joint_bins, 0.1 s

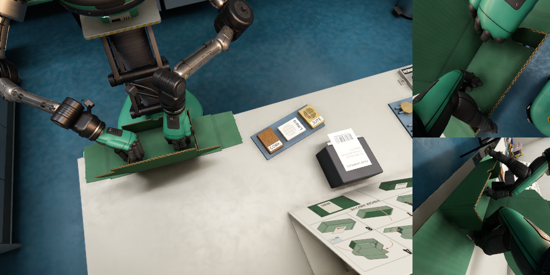R joints 51 39 -53 102 58 -54 -48, 557 -67 877, 52 -6 -85, 10 100 -2, 0, tips 16 39 124, 21 52 126, 4 51 125, -13 49 122, -28 50 110. L joints 65 29 -59 93 56 -95 29, 492 89 887, -40 19 -89, -83 34 45, 87, tips 15 9 124, 20 -91 126, 4 -95 125, -13 -93 121, -27 -92 108. Torso joints 252. Base. Camera 844 94 1565, -39 10 -92, 29 96 -2

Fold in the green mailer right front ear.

121 130 127 135 109 137 134 0 128 128 128 128 128 128 128 128 128 128 128 128 128 128 128 128 128 128 128 128 128 128 232 128 128 128 128 128 128 128 128 128 128 128 128 128 128 128 128 128 128 128
